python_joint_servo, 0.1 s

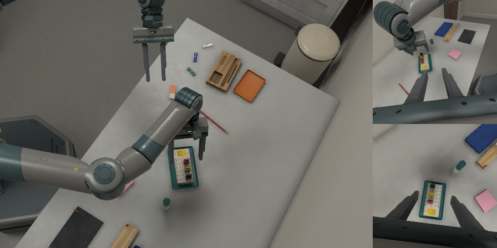R joints 92 26 -91 68 75 -106 132, 743 -291 135, -1 -39 -92, -100 3 0, 90. L joints 92 26 -76 83 118 -66 -41, 670 -46 284, -4 -73 -68, -100 8 -4, 40. Torso joints 642. Camera 531 -732 1527, 15 37 -92, 98 -18 9
right.servo_j([1.611, 0.446, -1.590, 1.190, 1.311, -1.853, 2.304])
right.gripper.move(0.090)
left.servo_j([1.604, 0.454, -1.331, 1.447, 2.053, -1.154, -0.717])
left.gripper.move(0.040)
torso.move(0.642)

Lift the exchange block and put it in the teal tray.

finish()
